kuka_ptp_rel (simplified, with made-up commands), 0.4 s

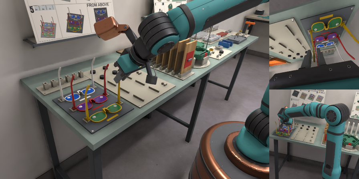R joints -17 1 112 -40 52 79, 722 89 880, 46 -39 -80, 65 76 0, 19. Camera 669 658 1173, 0 -86 -51, -100 -4 6

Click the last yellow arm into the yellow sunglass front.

PTP_REL {A1 -0.01, A2 -0.11, A3 0.03, A4 0.02, A5 0.06, A6 -0.04}
